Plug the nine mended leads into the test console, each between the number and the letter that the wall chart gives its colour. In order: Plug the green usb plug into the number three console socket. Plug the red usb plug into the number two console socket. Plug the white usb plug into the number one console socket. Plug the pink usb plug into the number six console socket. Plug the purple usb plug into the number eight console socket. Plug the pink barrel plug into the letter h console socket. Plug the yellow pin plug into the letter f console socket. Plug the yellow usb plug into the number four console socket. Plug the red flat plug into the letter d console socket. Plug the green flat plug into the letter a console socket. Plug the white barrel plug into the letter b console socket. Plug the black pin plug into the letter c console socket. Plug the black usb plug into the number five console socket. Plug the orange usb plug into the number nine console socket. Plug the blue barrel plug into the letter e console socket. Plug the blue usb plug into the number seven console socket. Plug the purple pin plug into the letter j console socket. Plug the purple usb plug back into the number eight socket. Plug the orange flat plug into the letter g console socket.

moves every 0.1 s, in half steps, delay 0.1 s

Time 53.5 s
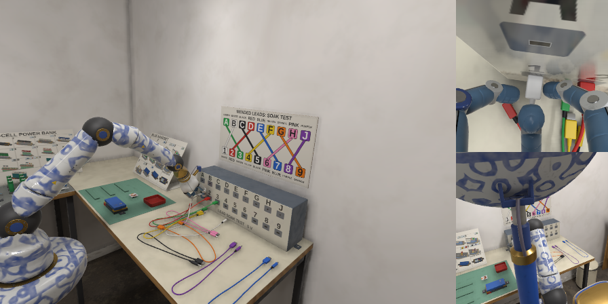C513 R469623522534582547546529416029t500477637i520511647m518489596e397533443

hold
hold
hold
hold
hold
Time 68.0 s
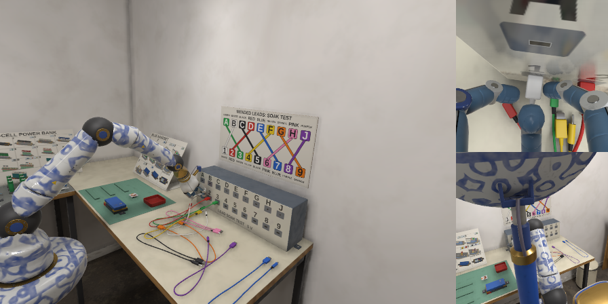C513 R469623522534582547546529416029t500477637i520511647m518489596e397533443

hold
hold
hold
R489492487t500505498i506503500m497502507
R475482469498502501500t500510496i512507492m471517537
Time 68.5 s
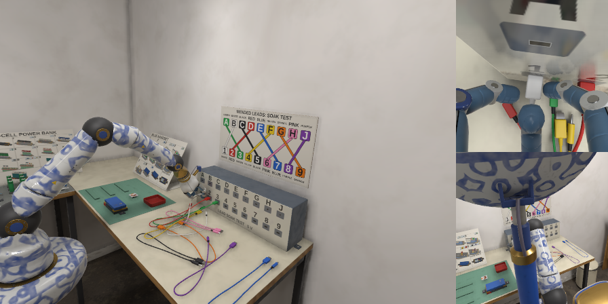C513 R469623521534582547546529416029t500477637i520511647m518489596e396532442

R465474447497510503500t500509496i507504486m471517536
R464476432493520505500
R480482418490536508500i496498493
R501492412488550513500i492496498
R529504419485560516500i489494500
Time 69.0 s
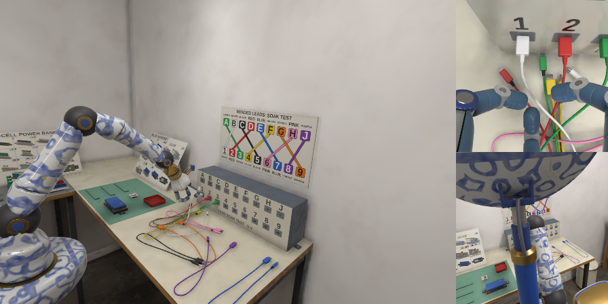C513 R462618504538585536528526408021t500486633i525515633m489506632e383523438

R549514426485564518500i489494500
R561520435488566519500t500501499i499499499m501499499
R566520437491566521500t500504497i498498496m505497496
R567522439491566521500t500499500i496498500m500501500
R566522441494564519500t500501500i495497499m502499499e565560527
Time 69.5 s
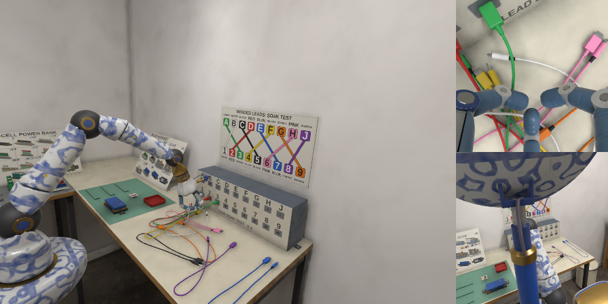C513 R476623484533594505467516407011t500489631i516509631m491505631e390533450

R554518450497552516500t500502498i493496497m504498497
R541514461499540513500t500499501i498499501m498501502
R529508474501526508500m497502502
R520506484502516506500
R509502490501508502500
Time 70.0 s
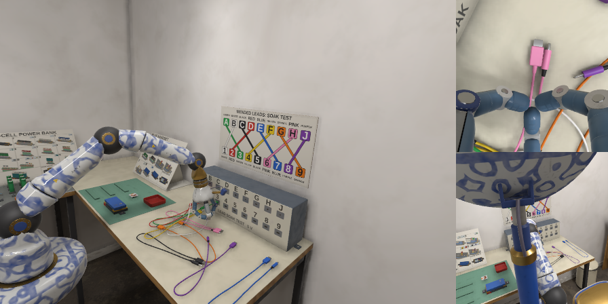C513 R488626473520598493433509426009t500487632i511507632m490506632e402543451

hold
hold
R500498500500500500500m502499501
Rm507496501
R500500500m512493490
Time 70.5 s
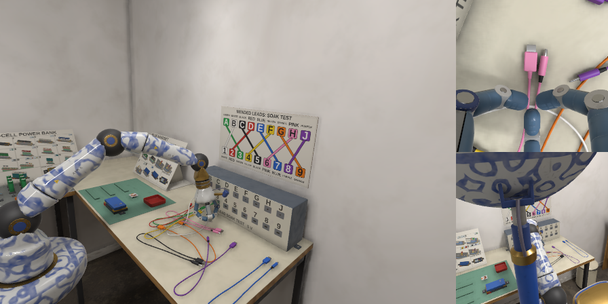C513 R488627473519598492431508428010t500487633i512507633m489506633e402544451

Rm512493489
Rm512493489
Rm510494488
Rm509494487
Rm509495487
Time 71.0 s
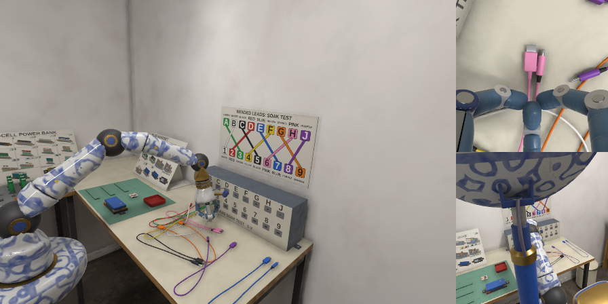C513 R488627473519598492431508428007t500486633i512507633m506496618e402544451

Rm508496486
Rm507496486
Rm505497487
Rm503498491
hold
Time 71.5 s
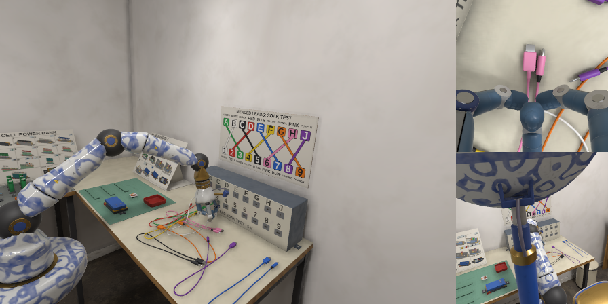C513 R488627473519598492431508428015t500486633i512507633m517490598e402544451

hold
hold
hold
hold
hold
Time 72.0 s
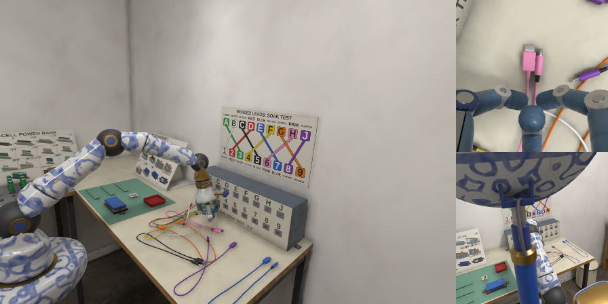C513 R488627473519598492431508428016t500486633i512507633m518490595e402544451

hold
hold
hold
hold
hold
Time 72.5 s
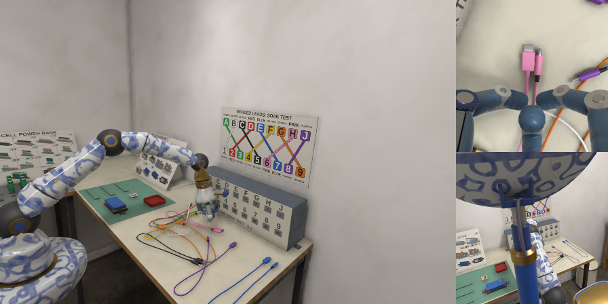C513 R488627473519598492431508428016t500486633i512507633m518490595e402544451

hold
hold
hold
hold
hold
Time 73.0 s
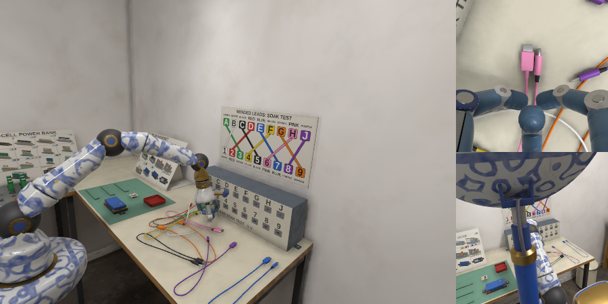C513 R488627473519598492431508428016t500486633i512507633m518490595e402544451

hold
hold
hold
hold
hold
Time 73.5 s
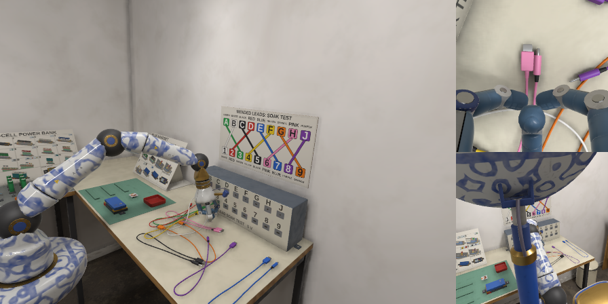C513 R488627473519598492431508428016t500486633i512507633m518490595e402544451

hold
hold
hold
hold
hold
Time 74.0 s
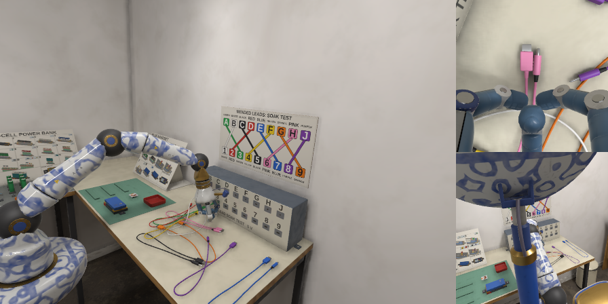C513 R488627473519598492431508428016t500486633i512507633m518490595e402544451

hold
hold
hold
hold
hold
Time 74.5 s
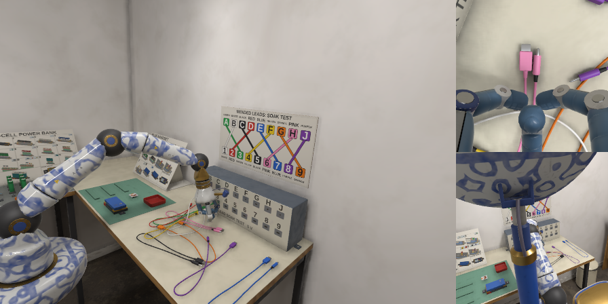C513 R488627473519598492431508428016t500486633i512507633m518490595e402544451

hold
hold
hold
hold
hold
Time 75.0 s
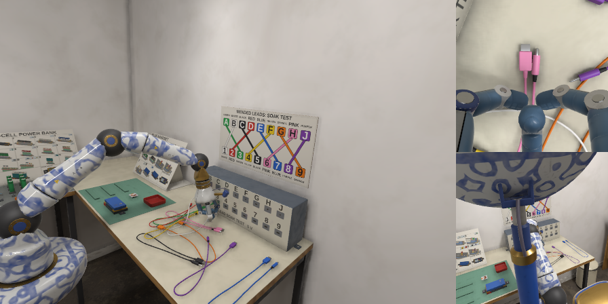C513 R488627473519598492431508428016t500486633i512507633m518490595e402544451

hold
hold
hold
hold
hold
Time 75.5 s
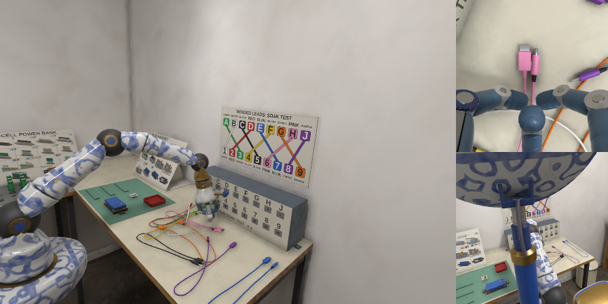C513 R488627473519598492431508428016t500486633i512507633m518490595e402544451

hold
hold
hold
hold
hold
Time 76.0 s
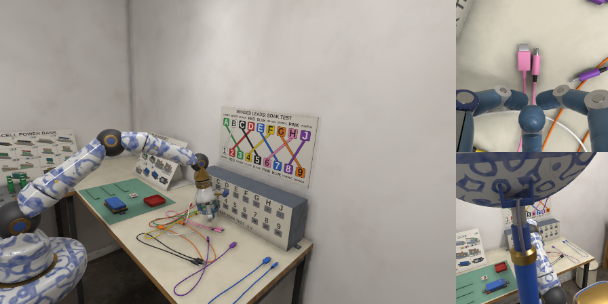C513 R488627473519598492431508428016t500486633i512507633m518490595e402544451

hold
hold
hold
hold
hold
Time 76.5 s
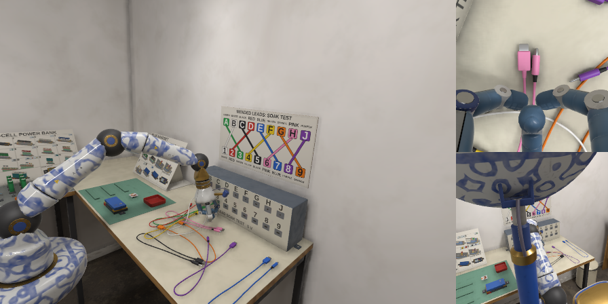C513 R488627473519598492431508428016t500486633i512507633m518490595e402544451

hold
hold
R507522514500502500500
R515542529
R513542523
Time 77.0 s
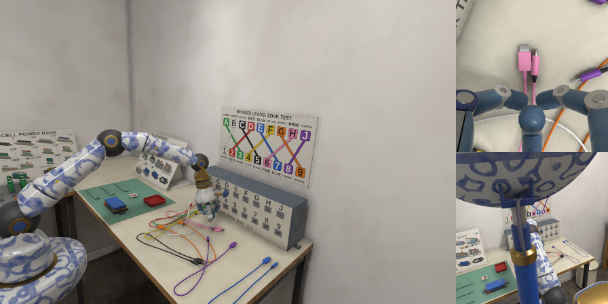C513 R489630475519598492430508429016t500486633i512507633m518490595e404548453

R503528507
R497520499
R500516500
R509508495
R515504490
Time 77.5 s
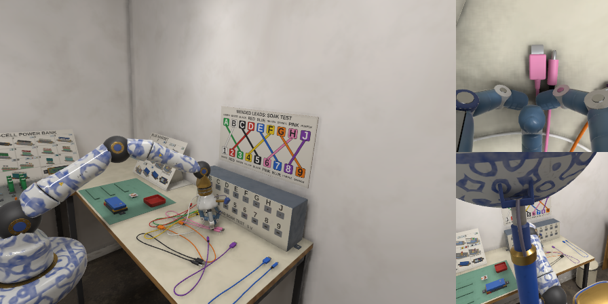C513 R490637477519598492430508429015t500486633i511507633m518490595e406551454

R517502487
R515502490i501500500
R511504494
R505508496
R500508500
